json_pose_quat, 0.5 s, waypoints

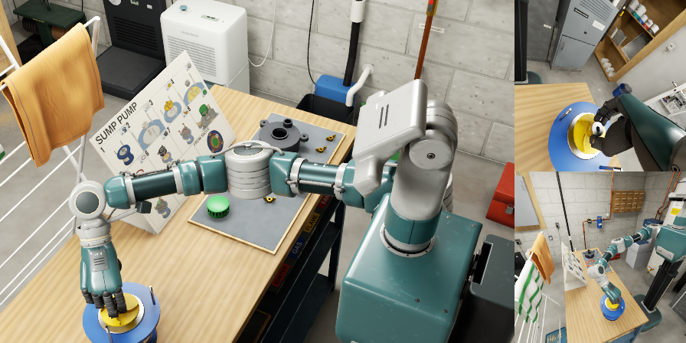R 564 126 148, -1 1 -100, -65 76 1, 24, tips 16 27 125, 24 65 125, 6 65 125, -10 40 66, -21 40 59. Base. Camera -15 620 1194, 33 -64 -70, -89 -45 -1
{"arm": {"position": [0.564, 0.126, 0.148], "rotation": [0.002, 0.343, -0.939, -0.003], "gripper": 0.024, "thumb": [0.016, 0.027, 0.125], "index": [0.024, 0.065, 0.125], "middle": [0.006, 0.065, 0.125], "ring": [-0.010, 0.040, 0.066], "little": [-0.021, 0.040, 0.059]}, "base": [0.000, 0.000, 0.000]}

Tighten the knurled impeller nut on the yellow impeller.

{"arm": {"position": [0.565, 0.123, 0.147], "rotation": [-0.002, -0.013, -1.000, 0.004], "gripper": 0.006, "thumb": [0.017, 0.045, 0.119], "index": [0.023, 0.055, 0.123], "middle": [0.006, 0.058, 0.123], "ring": [-0.010, 0.040, 0.060], "little": [-0.020, 0.041, 0.055]}}
